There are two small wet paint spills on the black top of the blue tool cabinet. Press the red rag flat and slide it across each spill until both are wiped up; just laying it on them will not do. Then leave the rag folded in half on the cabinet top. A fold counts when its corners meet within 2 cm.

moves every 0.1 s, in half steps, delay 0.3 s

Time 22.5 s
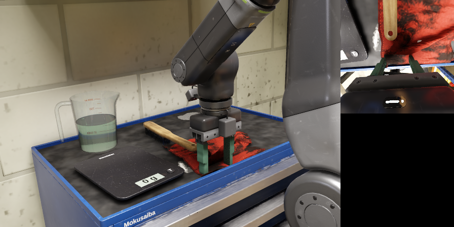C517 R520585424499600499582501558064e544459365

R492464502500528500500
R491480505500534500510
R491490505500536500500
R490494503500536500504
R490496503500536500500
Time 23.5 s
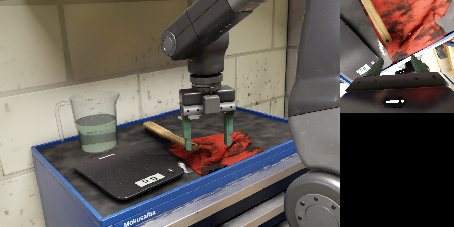C517 R516572426500600500599500510079e549458359

R491498505498536501500
R489500505500536500504
R489502507502536499500
R490502509500536500503
R488502510500536500500
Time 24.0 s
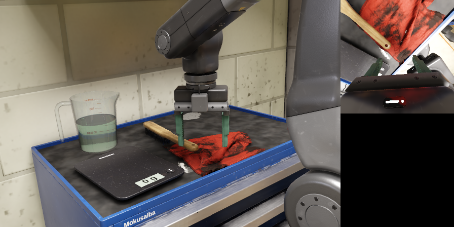C517 R513572427500600499597500475090e547458361

R486504510500536500504
R487504512501536502500
R487504512501536502503
R487504512500536500500
R487506512500532500500
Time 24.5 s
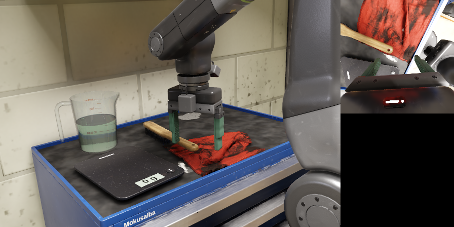C517 R509573430500600500583500444097e544459364

R493504506500520500500
hold
hold
hold
hold
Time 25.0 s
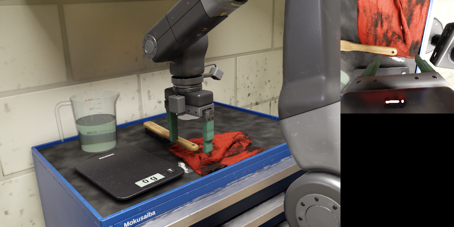C517 R506574432500600500565500424100e541460367

R500498500
hold
hold
R499516496500510500500
R496534493500518500500
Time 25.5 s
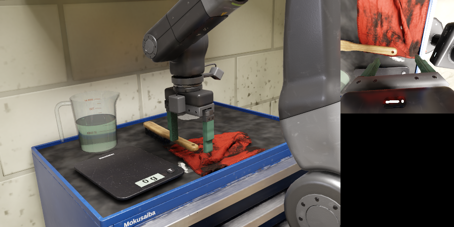C517 R506574432500600500565500424100e542460367

R496544495500512500500
R500544500500504500500
R502536499
R502526499500500500489
R499514498
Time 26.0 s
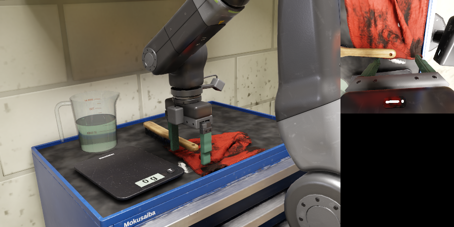C517 R506581432500600500558500419100e539460370

R499506498500500500490
R499506496502500501500
R497506497502500501490
hold
hold
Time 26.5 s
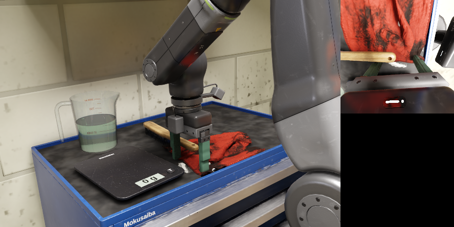C517 R506585432501600499558499419089e535461374

hold
hold
R500506500501502502497
hold
R498506501502500501500
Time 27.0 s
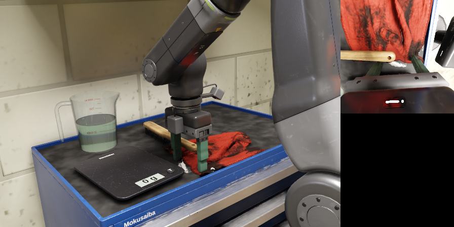C517 R506585431501600499558499419079e536461373

hold
hold
hold
hold
R500506500501500502490
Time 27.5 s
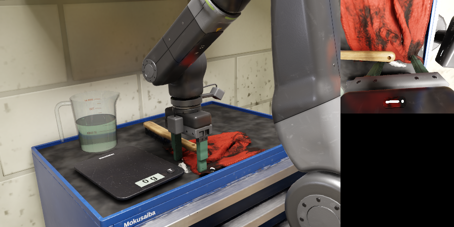C517 R506585431501600499558499419076e536461373

R500504500501500502490
R501504498502500501490
hold
R501504498502500501490
R501504498501500502490
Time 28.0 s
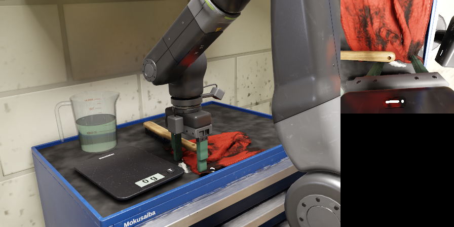C517 R506585431500600499558499419076e536461373

R501504498501500502490
R501504498502500499490
R501504498502500499490
R501504498501500502490
R500504500501500502490
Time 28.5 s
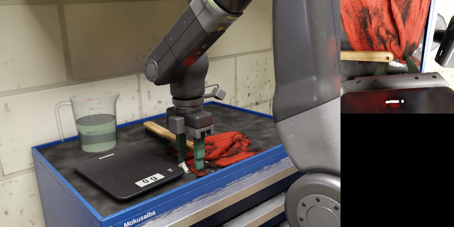C517 R506585430500600499558499419047e536461373

R502504499500500500490
R501504498502500499490
R501504498502500501490
R501504498501500502490
R501502498500500500491
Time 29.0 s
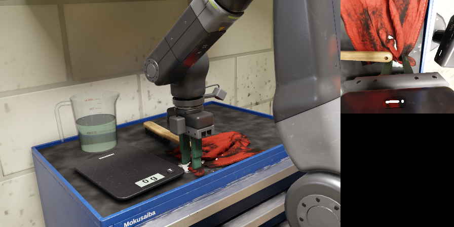C517 R507585430500600499558499419019e537461372

R499490498500500500495
R497478497
R487474491
R478478487
R472488487
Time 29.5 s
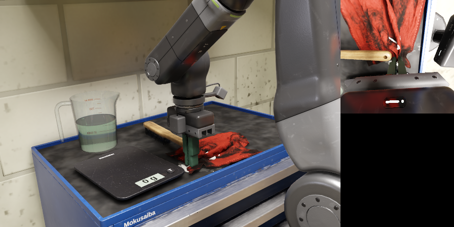C517 R506584429500600500558500419005e537461371

R472494487500500500490
R483498490
hold
hold
hold
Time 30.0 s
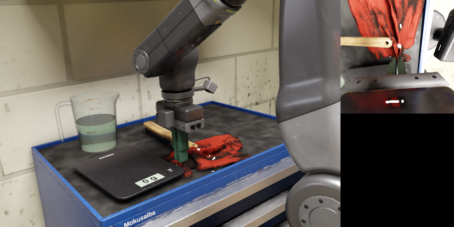C517 R500580426500600500558500419004e538460368

hold
hold
R502498499
hold
hold
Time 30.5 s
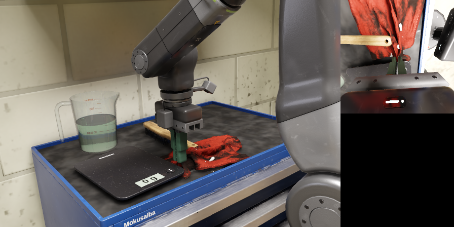C517 R500580426500600500558500419004e538460368

hold
hold
hold
hold
hold
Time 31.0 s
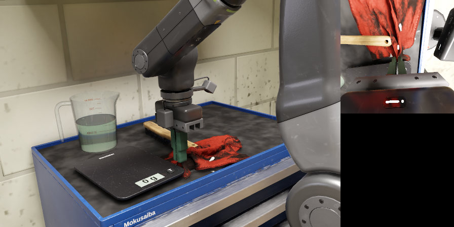C517 R500580426500600500558500419004e538460368

hold
hold
hold
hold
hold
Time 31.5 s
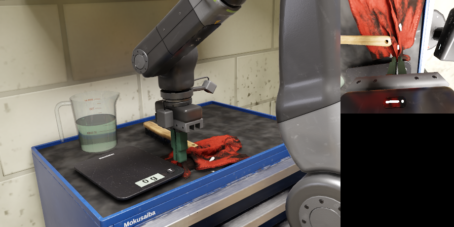C517 R500580426500600500558500419004e538460368

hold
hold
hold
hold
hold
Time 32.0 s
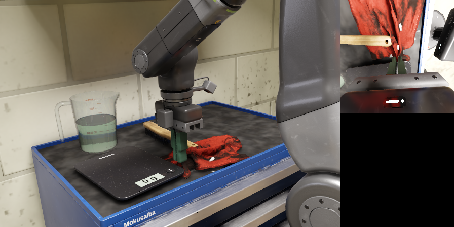C517 R500580426500600500558500419004e538460368

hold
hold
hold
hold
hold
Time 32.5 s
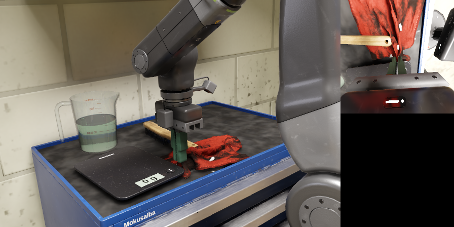C517 R500580426500600500558500419004e538460368

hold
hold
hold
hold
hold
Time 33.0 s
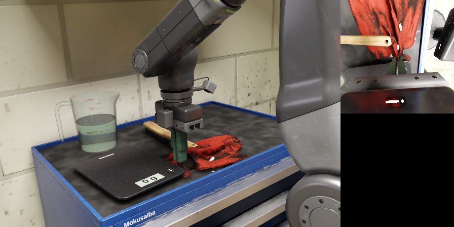C517 R500580426500600500558500419004e538460368

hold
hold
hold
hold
R500512500
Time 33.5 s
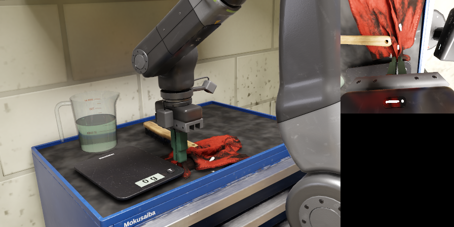C517 R500580426500600500558500419004e538460368

R498524501
R497528503
R497526503
R499516502
R499506502500500500521
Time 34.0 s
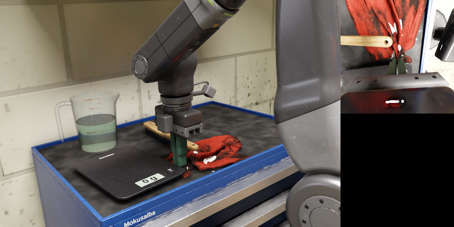C517 R500583426500600500558500419004e537461369

R497506505
R497506505500500500540
R497506505501502502540
R497506503502502501540
R498506501500500500539
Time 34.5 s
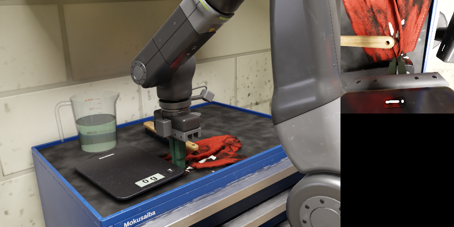C517 R499585427500600499558499419004e534461372

R498506501500500500540
R499506502500500500540
R499506502501500502540
hold
hold
